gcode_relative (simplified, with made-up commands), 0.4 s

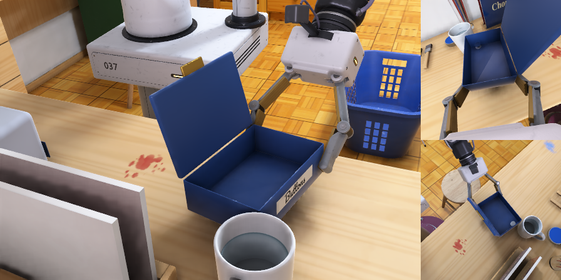R 327 384 54, 75 -12 -65, -20 -98 -6, 109. Camera 808 525 427, -72 -39 -57, -43 90 -8

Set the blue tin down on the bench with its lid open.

G91 G1 X-13.4 Y-8.6 Z0.0 A0.1 B-0.2 C0.0 S95.8
